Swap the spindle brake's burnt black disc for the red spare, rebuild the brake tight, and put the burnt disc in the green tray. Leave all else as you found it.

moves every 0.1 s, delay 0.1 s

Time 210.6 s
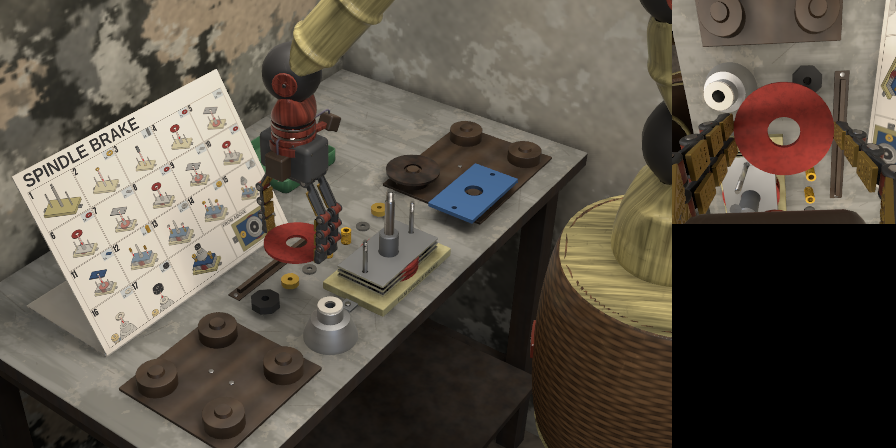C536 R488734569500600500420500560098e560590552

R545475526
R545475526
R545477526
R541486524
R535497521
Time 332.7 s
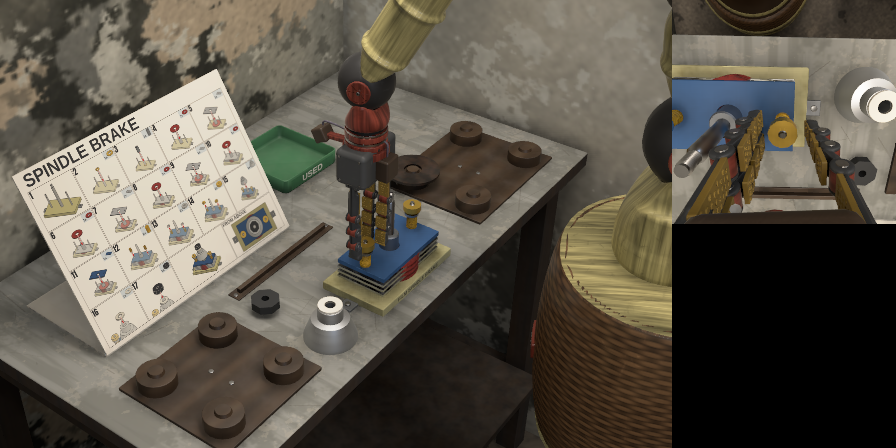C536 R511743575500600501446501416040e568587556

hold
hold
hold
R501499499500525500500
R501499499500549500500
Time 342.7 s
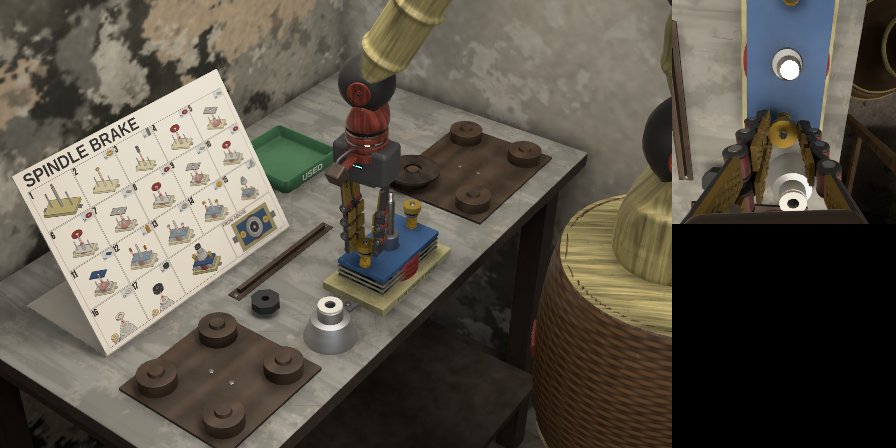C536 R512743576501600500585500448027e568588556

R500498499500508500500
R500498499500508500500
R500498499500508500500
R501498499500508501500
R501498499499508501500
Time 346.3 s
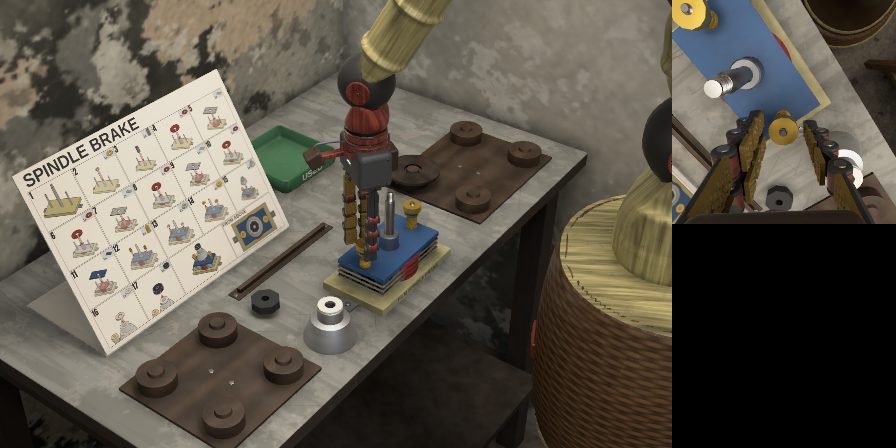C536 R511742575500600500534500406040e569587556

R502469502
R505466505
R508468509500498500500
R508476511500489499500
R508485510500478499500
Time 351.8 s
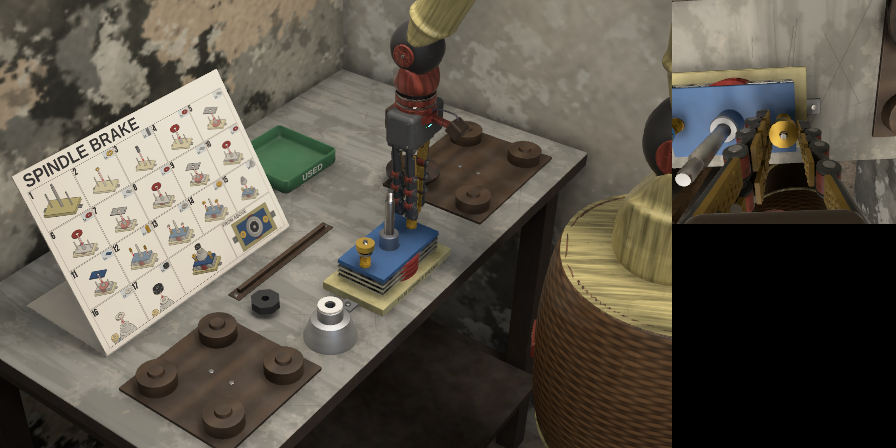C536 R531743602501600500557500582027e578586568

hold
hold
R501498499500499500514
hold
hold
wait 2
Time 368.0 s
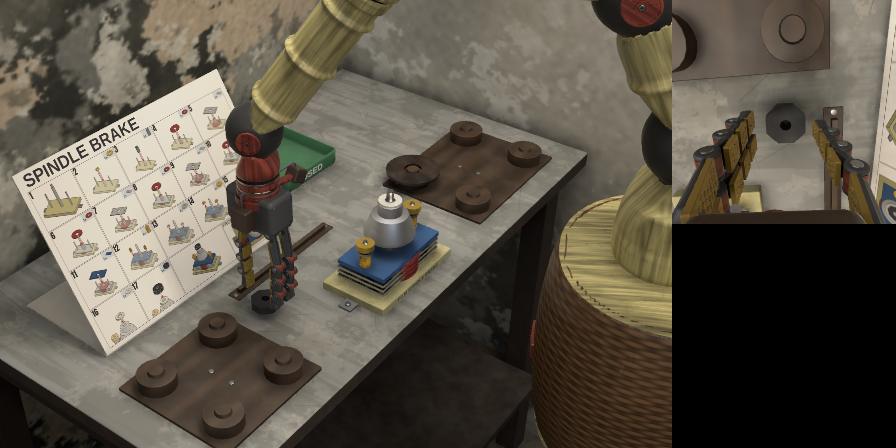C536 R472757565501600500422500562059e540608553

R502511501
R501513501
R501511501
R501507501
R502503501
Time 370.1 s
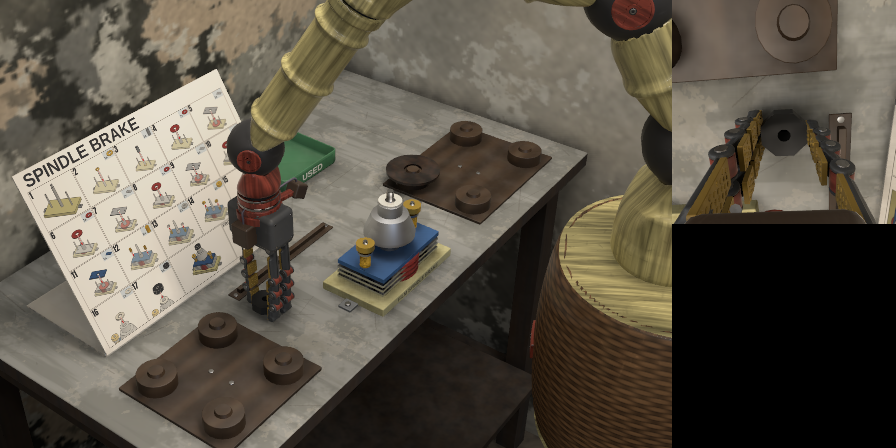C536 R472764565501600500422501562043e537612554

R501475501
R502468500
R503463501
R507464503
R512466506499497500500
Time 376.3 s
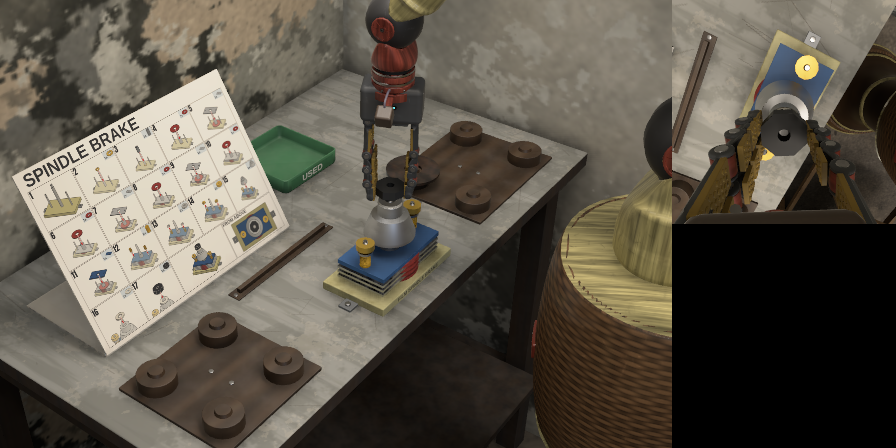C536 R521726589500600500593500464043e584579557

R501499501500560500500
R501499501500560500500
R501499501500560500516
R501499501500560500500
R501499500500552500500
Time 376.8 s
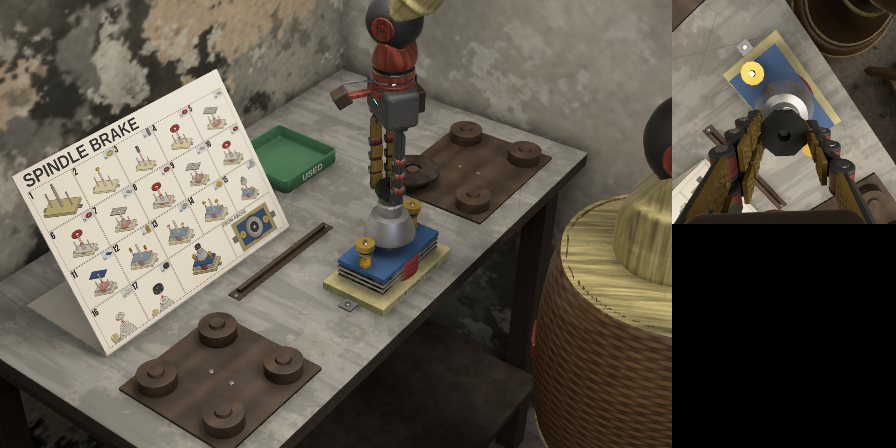C536 R521726589500600500521500402043e584579557

R501499500500511500500
R501499500500467500500
R501499500500444500500
R501499500500440500500
R501498500500440500500
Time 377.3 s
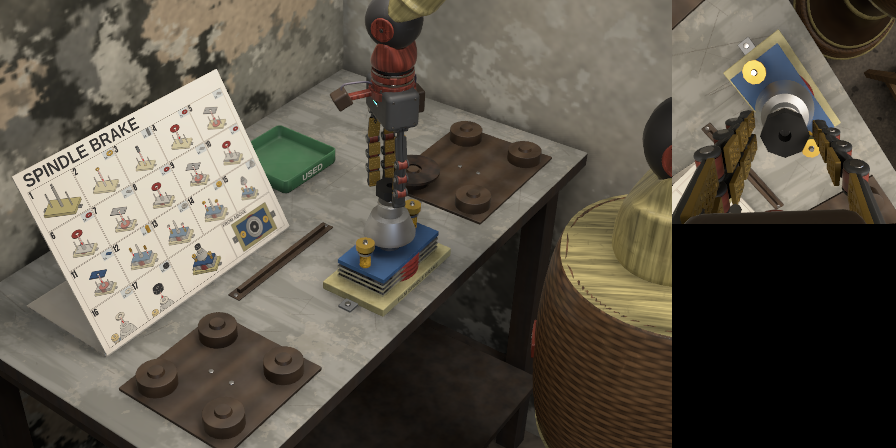C536 R521726589501600500545500411059e584579557

R501498500500440500500
R501498500500440500500
R501499500500440500500
R501499500500440500500
R501499500500440500500
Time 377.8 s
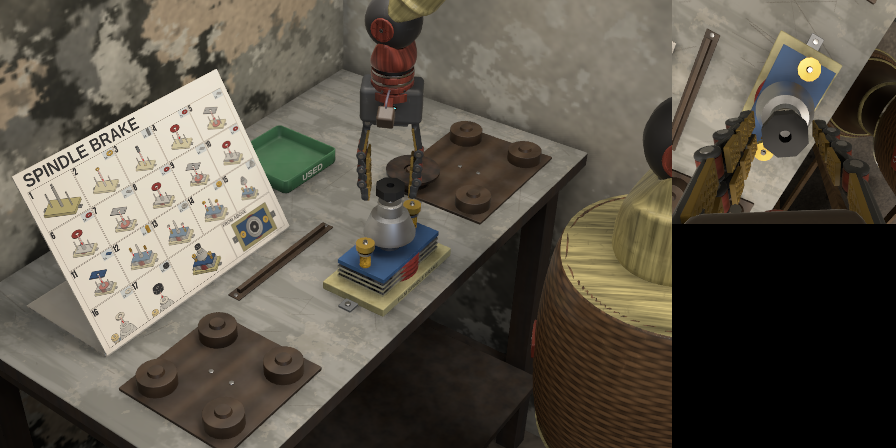C536 R521726589501600500600499500059e584579556

R501498500500440500500
R501498500500440500500
R501499500500440500500
R502499500500440500500
R501499500500441500500
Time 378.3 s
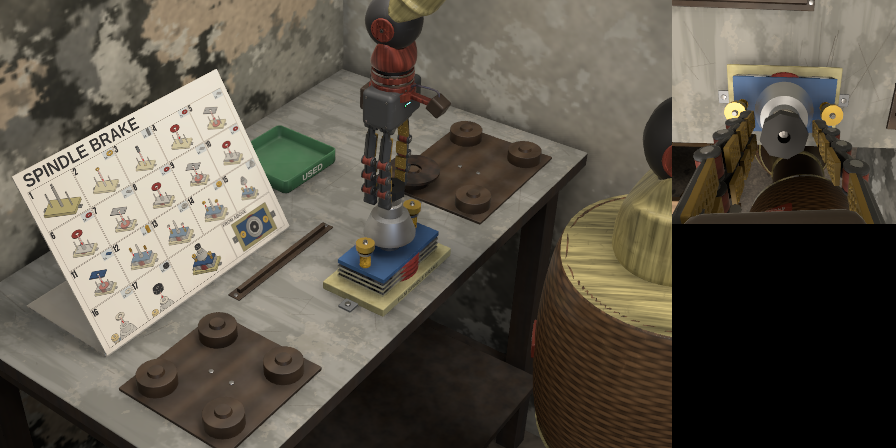C536 R521726589500600500544500590059e584579557

R501498500500441500500
R501498500500440500500
R501498500500440500500
R501499500500440500500
R501499500500440500500
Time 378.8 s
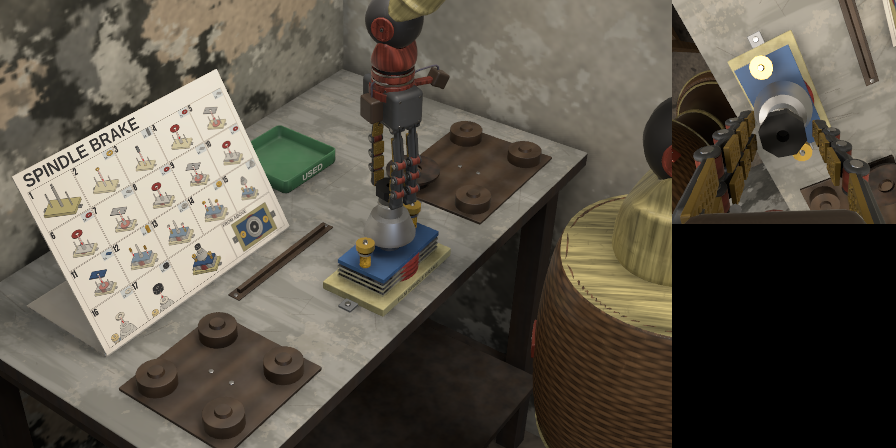C536 R521726589500600500439500579059e584579557

R501499500500440500500
R501498500500440500500
R501498499500440500500
R501498499500440501475
R501499500500440501500
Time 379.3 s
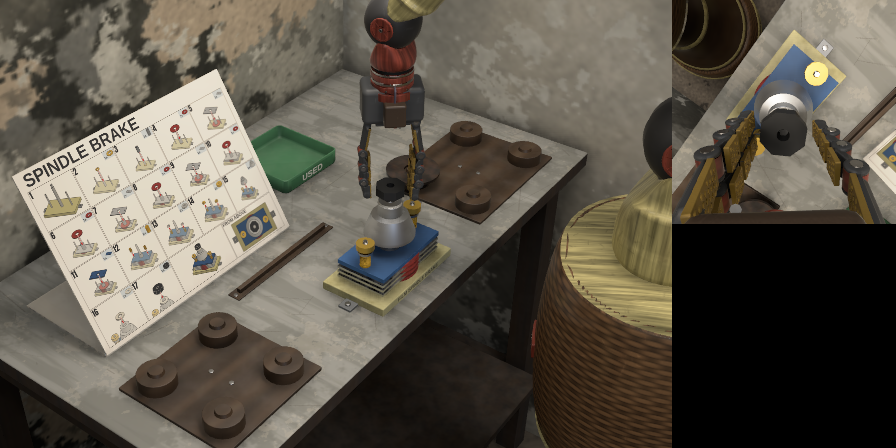C536 R521726589501600500402501480059e583579557

R501499500500444500500
R501499500500465500500
R501498500500487500500
hold
hold
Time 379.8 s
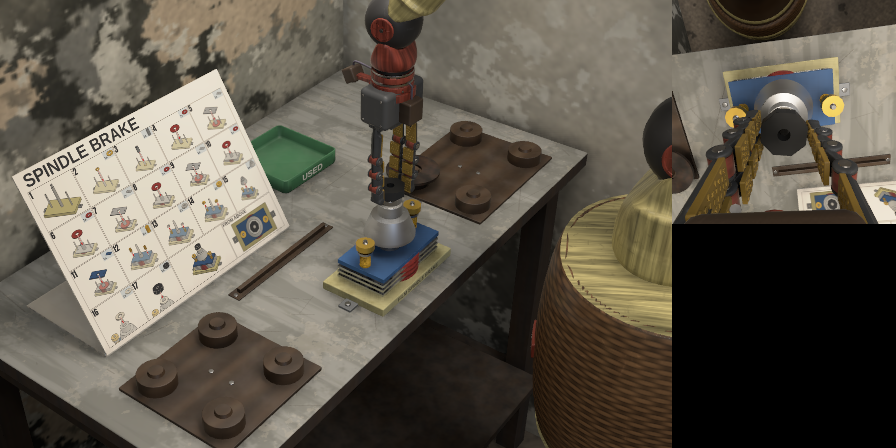C536 R521726589501600500434500425045e583579557

hold
hold
hold
hold
hold
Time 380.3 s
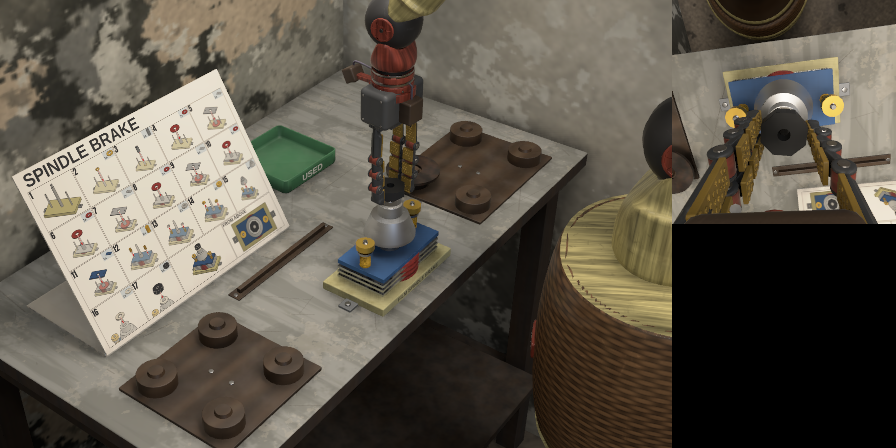C536 R521726589500600500434500425044e584579557

R502498499
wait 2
R502498499500525500500
R502498499500550500500
R502498499500560500500
R501498499500560500500
R501498499500561500500
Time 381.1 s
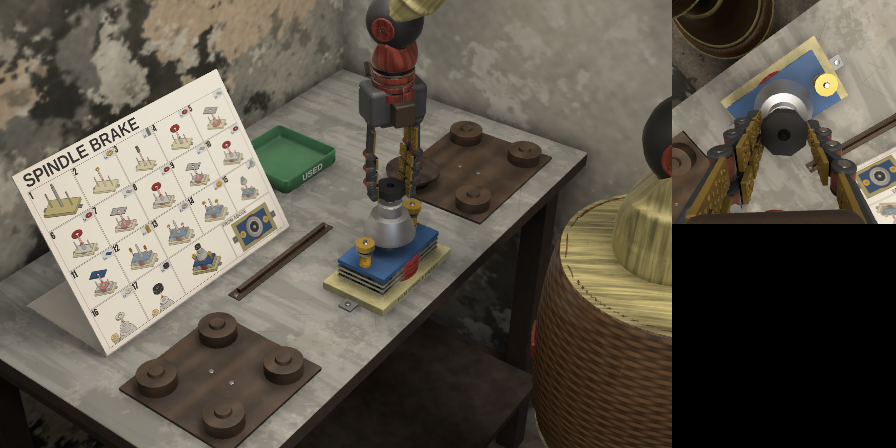C536 R521726589500600500404500473044e584579556

R501498499500561500500
R501498499500561500500
R500498499500560500500
R500498499500560500500
R500498499500560500500
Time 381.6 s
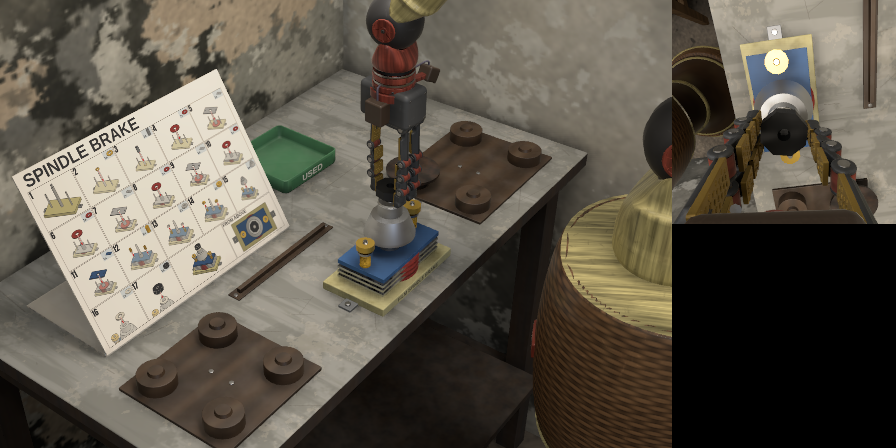C536 R521726589501600500442500582044e584579556

R500498499500560500500
R500498500500560501500
R500498500500560501500
R500498500500560501500
R500498500500560501500
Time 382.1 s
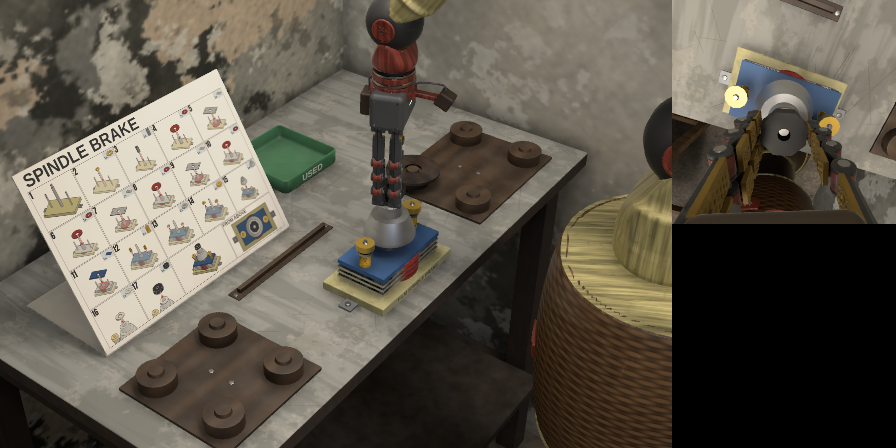C536 R522726589501600500537500593044e583579557

R500498501500560500500
R500498501500560500500
R500498501501560500500
R500498501501560500500
R501498501501560500500
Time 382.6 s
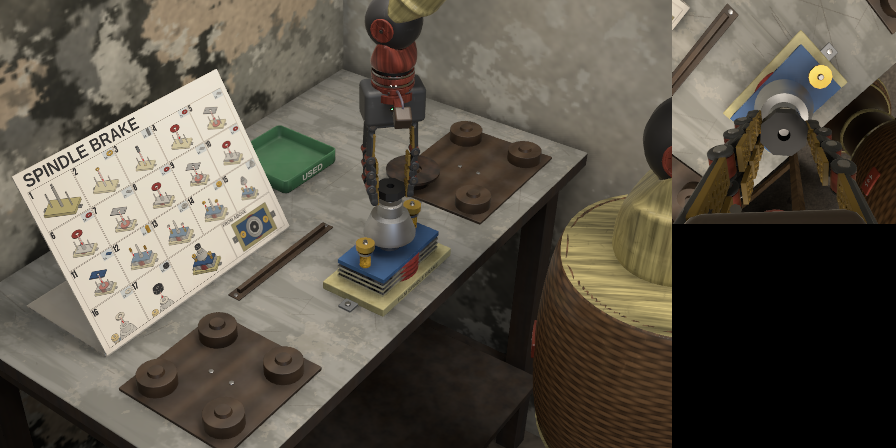C536 R521727589501600500600499508044e583579557

R501498501501561500500
R501498501501560500500
R502498501500560500500
R502498501500560500515
R502498501500560500500
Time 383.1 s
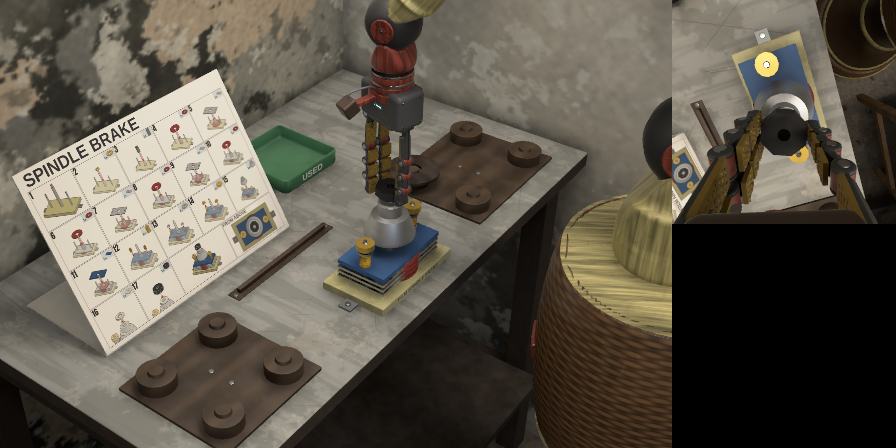C536 R521727589501600500551500414044e583579557

R502498500500552500500
R502498500500511500500
R502498500500466500500
R501499500500444500500
R501499500500440500500
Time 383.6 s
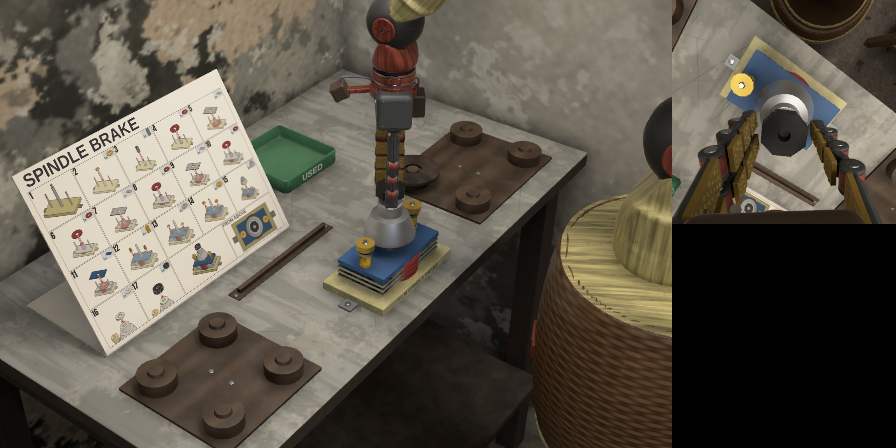C536 R521726589500600500512500401059e584579557

R501499500500440500500
R501498500500440500500
R501498500500440500500
R501499500500440500500
R501499500500440500500
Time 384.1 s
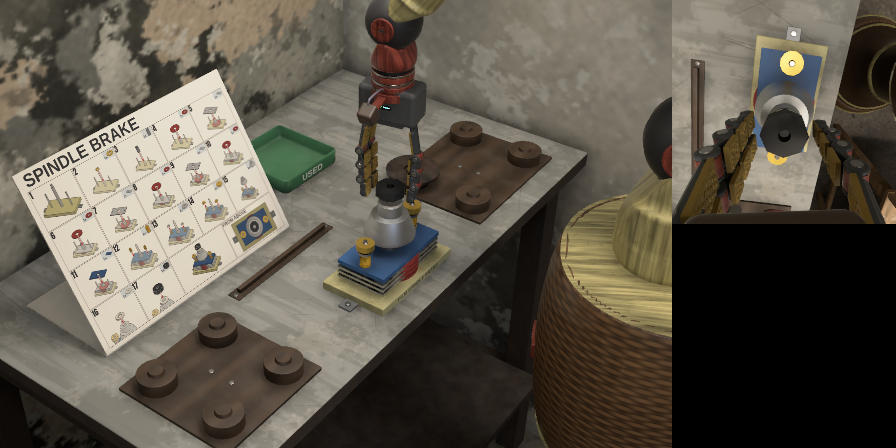C536 R521726589501600500594499467059e583579557

R501499500500440500500
R501498500500441500500
R501498499500441500500
R501498499500440500500
R501499500500440500500
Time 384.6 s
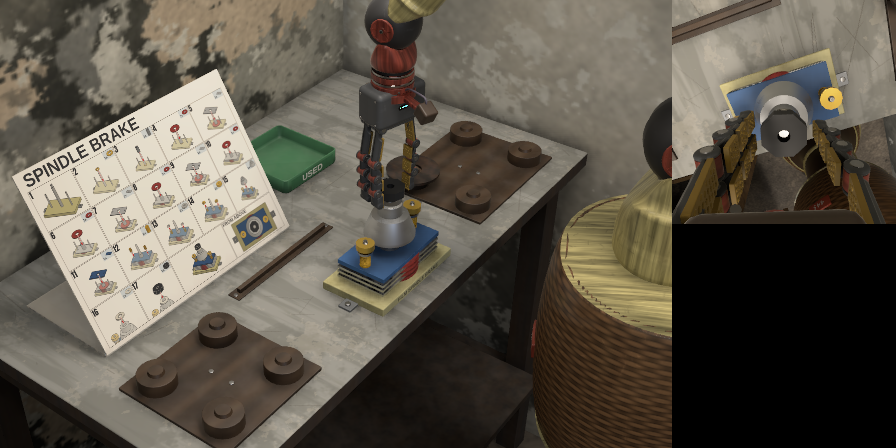C536 R521726589501600500572499570059e583579557

R501499500500440500500
R501499500500440500500
R501498500500440500500
R501498500500440500500
R501499500500440500500
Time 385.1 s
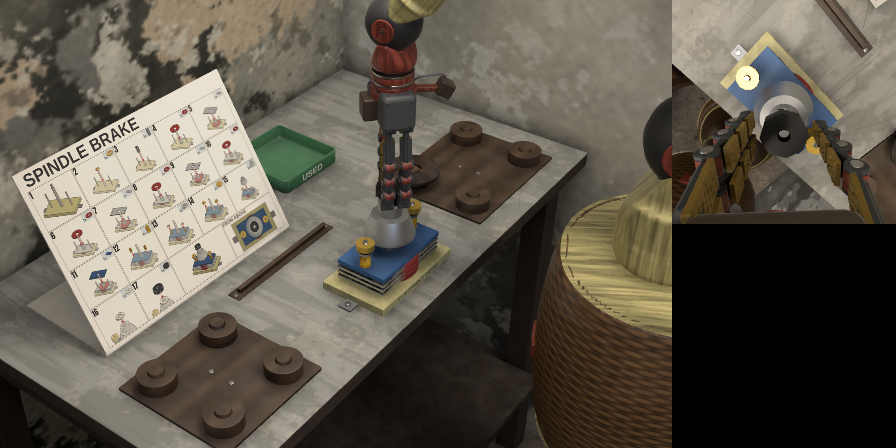C536 R521726589501600500469500595059e583579556

R501499500500440500500
R501499500500440500500
R501498500500440500500
R501498500500441500500
R501498500500441500474
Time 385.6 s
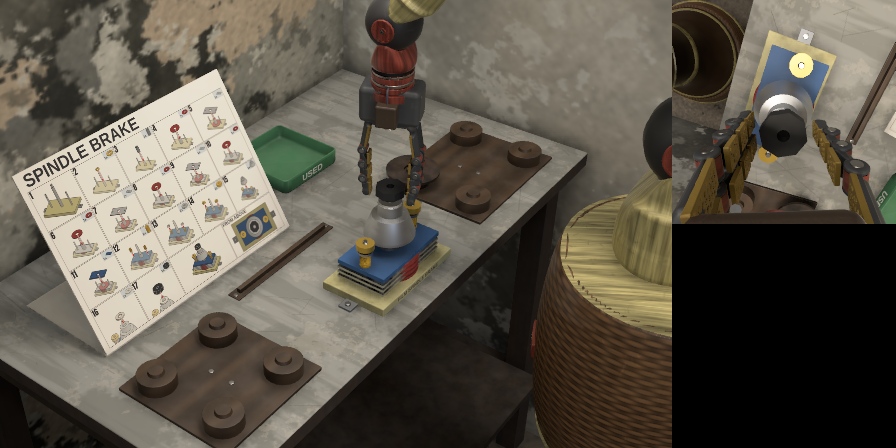C536 R521726589501600500401500514059e583579557

R501499500500440500500
R501499500500444500500
R501499500500465500500
R501498499500487500500
hold
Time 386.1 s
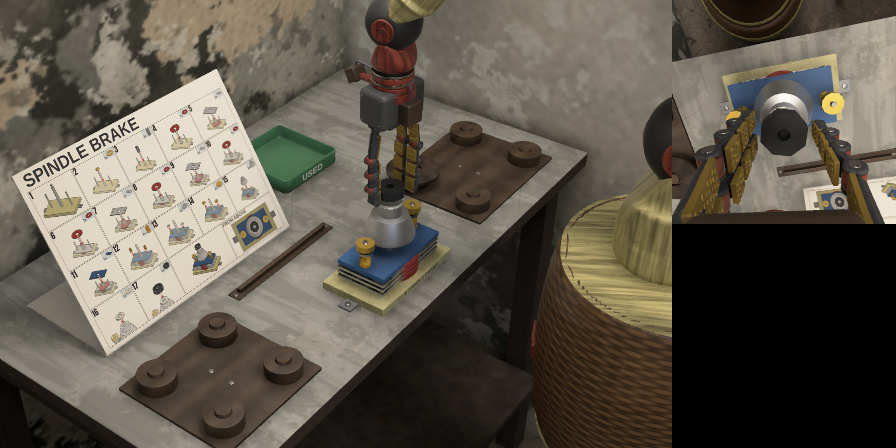C536 R521727589501600500431501427055e583579557

hold
hold
hold
R501498500500525500500
R501498500500549500500
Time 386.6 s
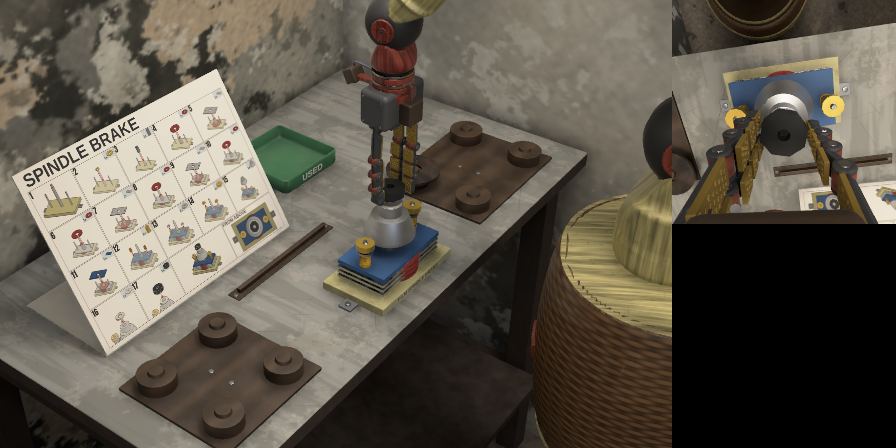C536 R521726589501600500430501428045e583579557

R501499500500559500500
R501499500500560500500
R501498499500560500500
R501498499500560500500
R501499499500560500500
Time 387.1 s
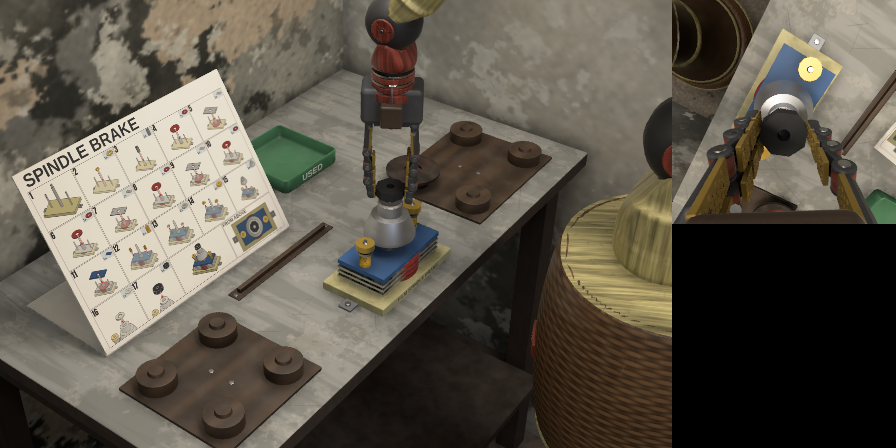C536 R521727589501600500402501518045e583579557

R501499499500560500500
R501499499500560500500
R500499499500560500500
R500499500500559500500
R500498500500559500500
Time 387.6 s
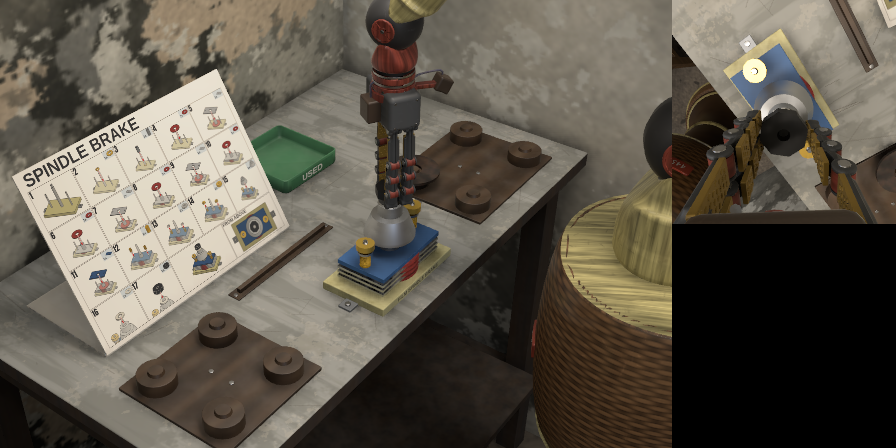C536 R521727589501600500473500596045e583579557

R500498500500560500500
R500498500500560500500
R500498500500560500500
R500498500501560501500
R500498500501560500500
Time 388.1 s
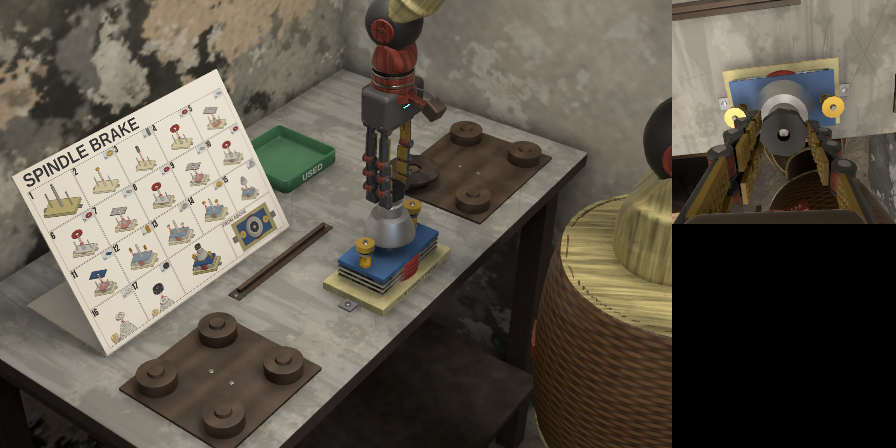C536 R521727589501600500573500568045e583579557

R500498501500560500500
R500498501500560500500
R500498501501560500500
R501498501501560500500
R501498501500560500500
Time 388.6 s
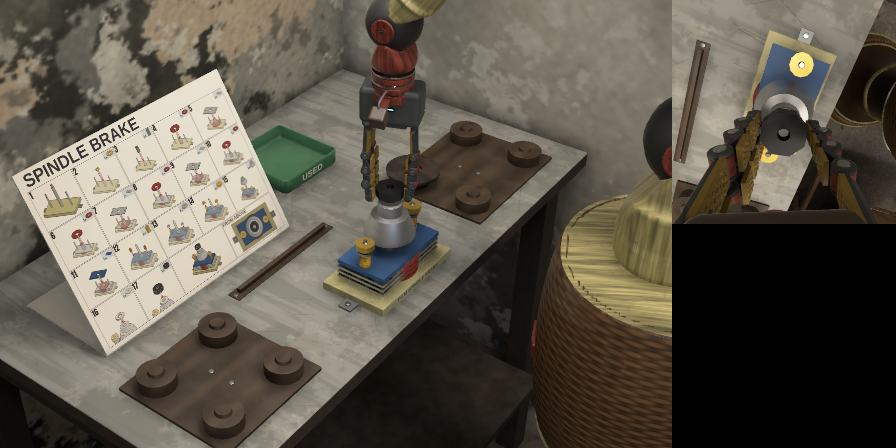C536 R521727589501600500593499464044e583579557

R501498501500560500500
R501498501500560500515
R501498501500560500500
R502498501500551500500
R502498500500510500500
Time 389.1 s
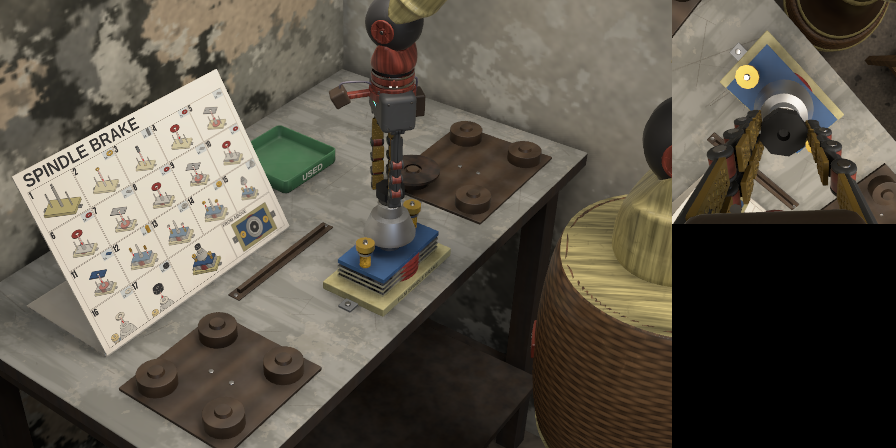C536 R521727589500600500509500400045e583579557

R502499500500466500500
R501499500500444500500
R501499500500440500500
R501499499500440500500
R501499499500440500500
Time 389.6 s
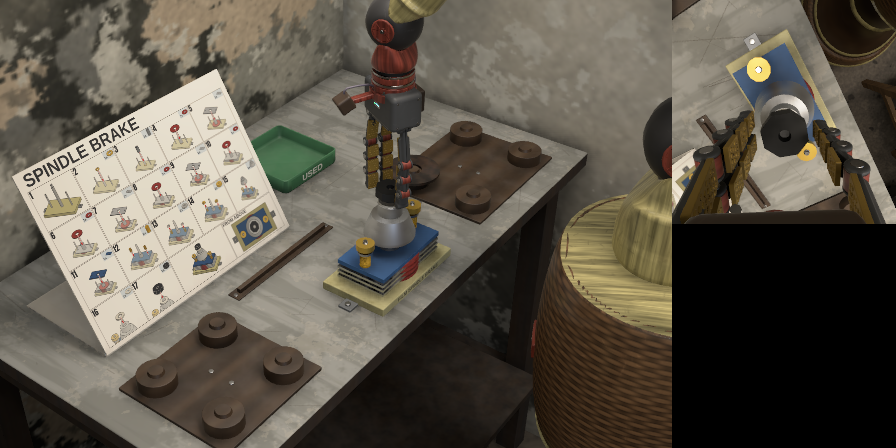C536 R521727589500600500555500416060e583579557

R501498500500440500500
R501498500500440500500
R501498500500440500500
R501499500500440500500
R501499500500440500500
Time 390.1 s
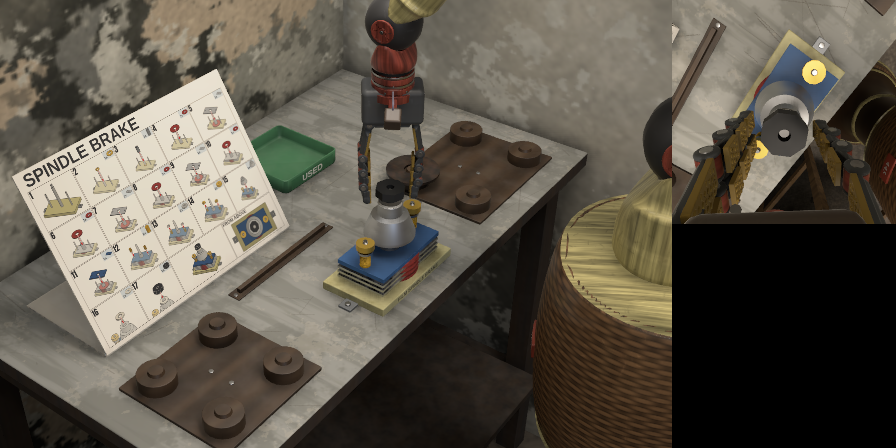C536 R521727589501600500599499512060e583579557

R501499500500441500500
R501498500500441500500
R501498500500440500500
R501499500500440500500
R501499500500440500500
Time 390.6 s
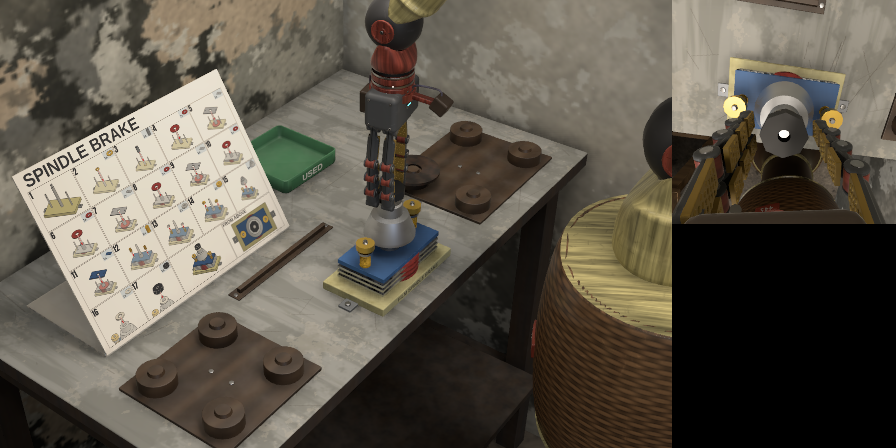C536 R521727589501600500533500594060e583579557

R501499500500440500500
R501498500500440500500
R501498500500440500500
R501499500500440500500
R501499500500440500500
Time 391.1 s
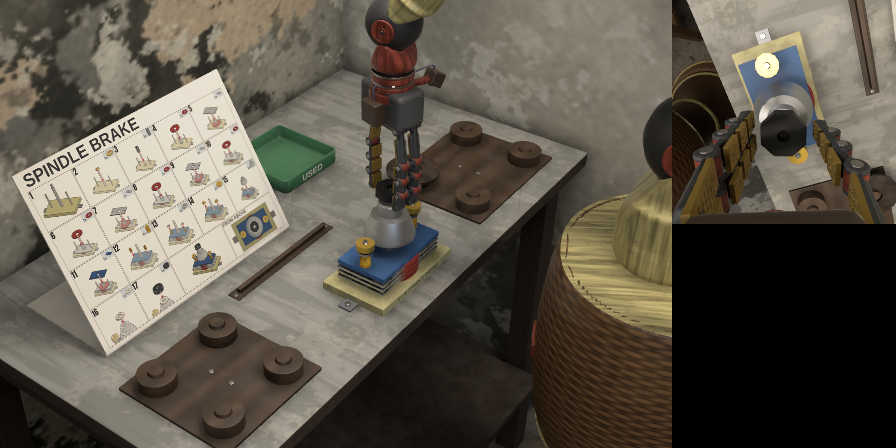C536 R521727589501600500430500572060e583579557

R501499500500440500500
R501498500500440500500
R501498500500440500474
R501498499500441500500
R501499499500445500500
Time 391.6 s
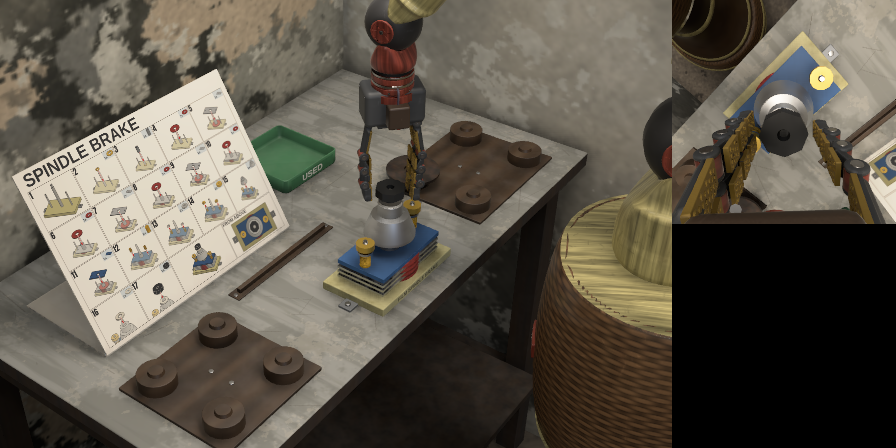C536 R521727589501600500405501469060e583579557

R501499500500465500500
R501499500500487500500
hold
hold
hold
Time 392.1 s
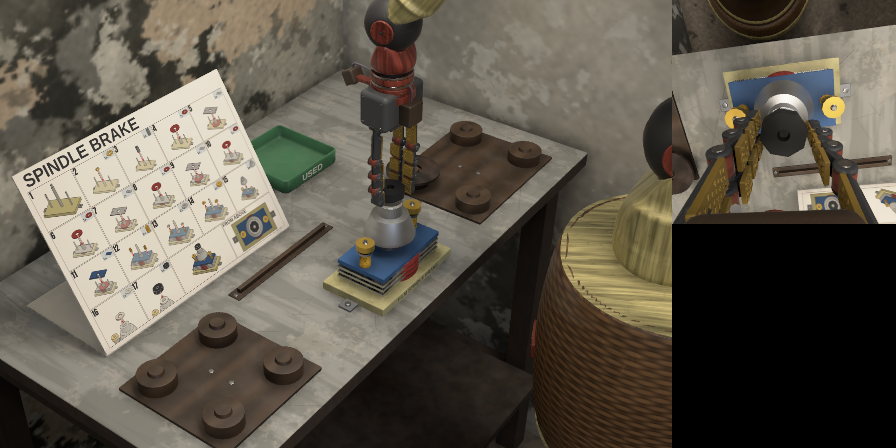C536 R521727589501600500434501425046e583579557

hold
hold
hold
hold
R501499500
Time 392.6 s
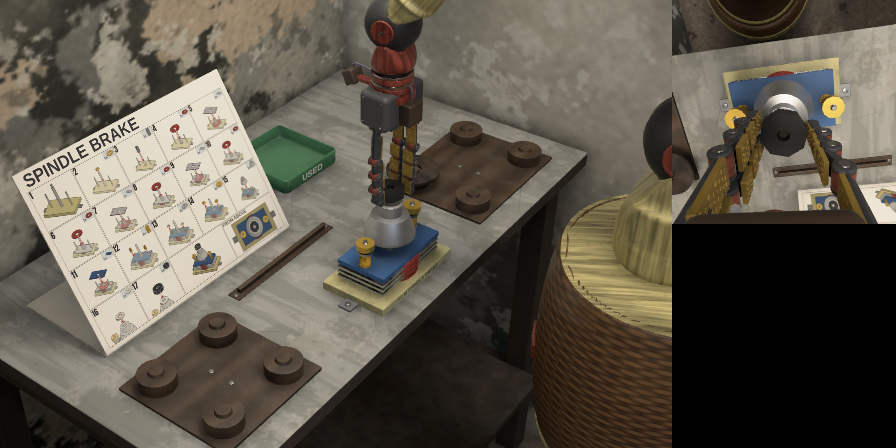C536 R521727589501600500434501425045e583579557

hold
hold
R501499500500524500500
R501499500500549500500
R501499500500559500500
R501499500500560500500
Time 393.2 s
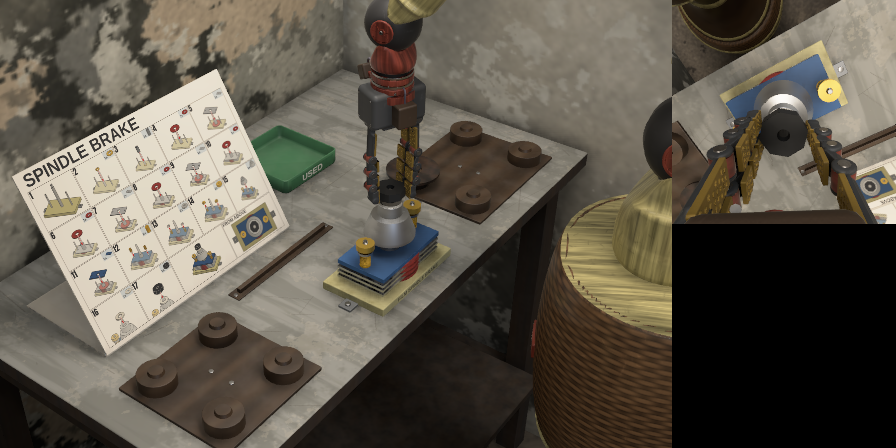C536 R521727589501600500407501462045e583580557

R501499500500560500500
R501499500500560500500
R501499500500560500500
R501499499500560500500
R500499499500560500500
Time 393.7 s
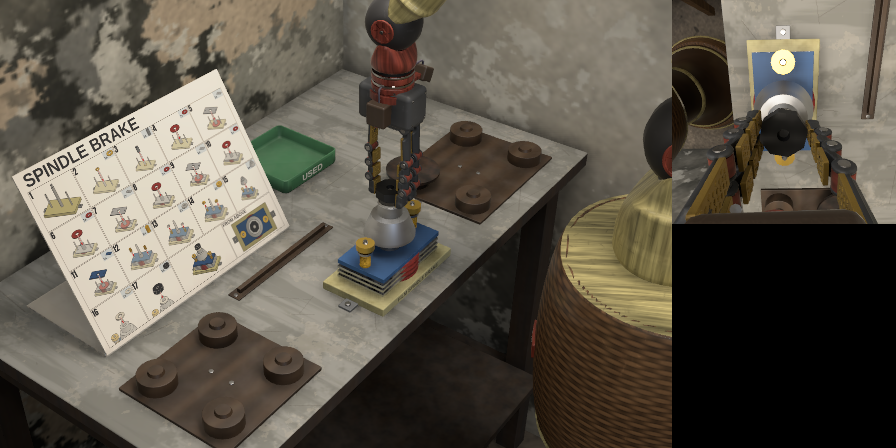C536 R521727589501600500425501566045e583580557

R500499499501560500500
R500499500501560500500
R500499500500560500500
R500499500500560501500
R500499500501560501500
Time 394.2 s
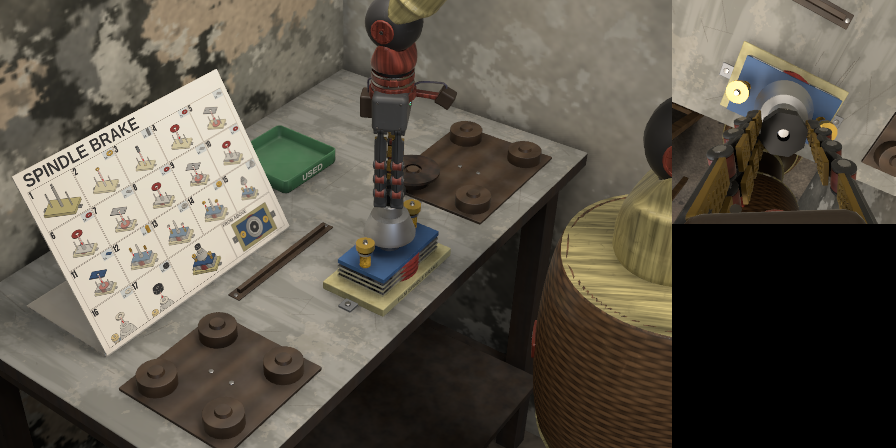C536 R521727589501600500526500597045e583580557

R500499500501560500500
R500499500501560500500
R500499500501560500500
R500499501501560500500
R500499501501560500500
